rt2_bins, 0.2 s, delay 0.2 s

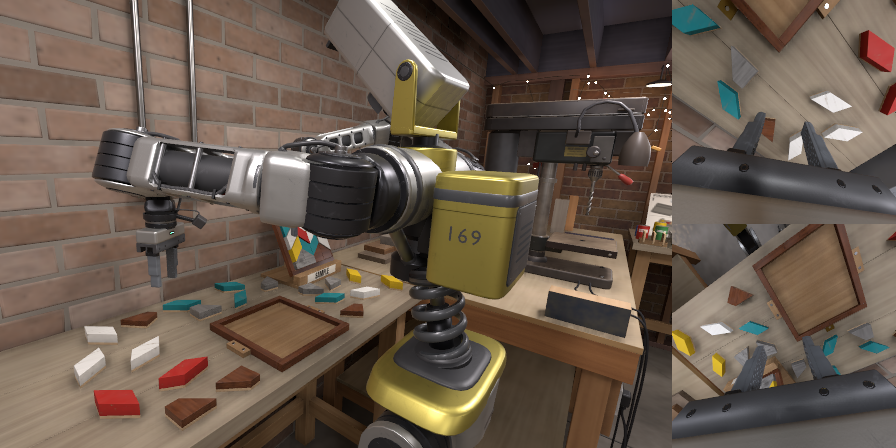R 401 -104 235, 0 -1 -100, 29 96 -1, 51. L 564 191 140, -1 0 -100, -52 85 0, 51. Base. Camera -207 553 439, 60 -78 -20, -79 -62 4

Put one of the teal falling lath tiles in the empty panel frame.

0 149 142 98 128 128 114 136 135 129 110 129 128 140 136 128 128 128
